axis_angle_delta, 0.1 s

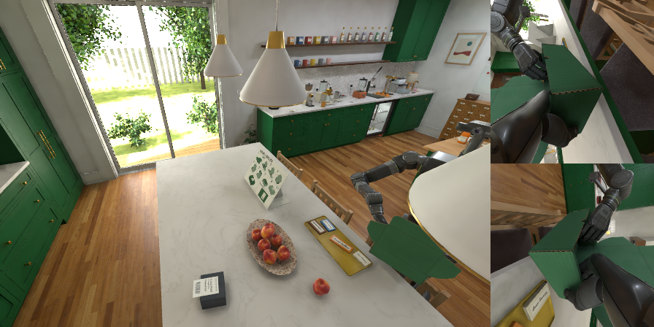R 588 -106 120, 65 5 -76, -8 100 0, 5, tips 16 35 124, 21 54 125, 4 55 126, -12 56 121, -27 52 109. L 570 109 97, 72 7 -69, -9 100 0, 5, tips 11 -36 123, 21 -56 124, 4 -55 126, -12 -55 121, -27 -57 109. Base. Camera 1553 35 1042, -51 -68 -53, -79 61 -1

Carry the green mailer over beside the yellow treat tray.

right position: 0.0 0.0 0.0; rotation: 0.25 0.13 -0.96 0.2; gripper: 0.0; thumb: 0.3 1.9 -0.7; index: 0.0 -0.9 -0.3; middle: 0.0 -0.8 -0.4; ring: 0.0 -0.1 0.0; little: 0.1 0.0 0.0
left position: 0.0 0.0 0.0; rotation: -0.75 -0.49 0.45 0.2; gripper: 0.1; thumb: 0.2 -1.9 -0.7; index: 0.0 0.3 -0.1; middle: 0.1 1.0 -0.5; ring: 0.0 0.3 -0.1
base: 3.6 4.7 0.4
